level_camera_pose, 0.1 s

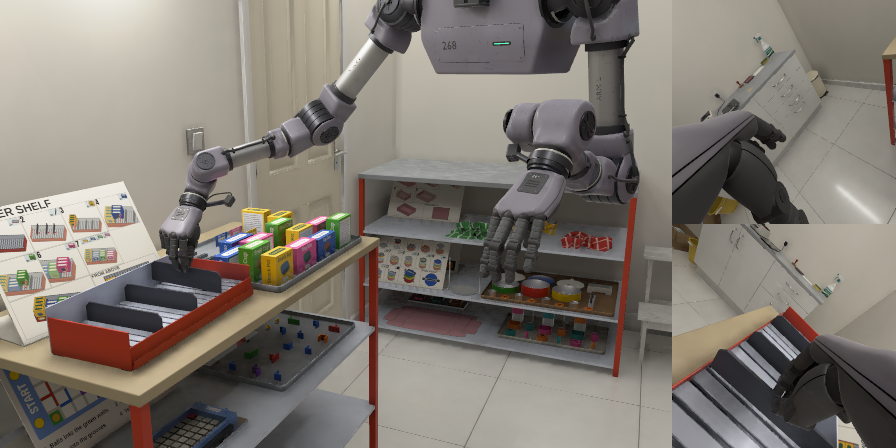R -359 454 1413, -8 100 -4, -27 -6 -96, 0, tips 15 39 124, 21 53 125, 5 51 125, -12 42 56, -28 39 51. L 258 289 897, 0 100 0, 72 0 69, 96, tips 15 12 123, 26 -105 124, 5 -106 125, -16 -106 122, -40 -102 103. Base. Camera 558, 0 25 97, 100 1 0
R410613603492600496473494404000t500500500i500500500m500500500r500500500l500500500 L564572474500600500572500569096t500500500i500500500m500500500r500500500l500500500 B500500500

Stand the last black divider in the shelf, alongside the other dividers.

R410615603t502515494i499492497m500492495
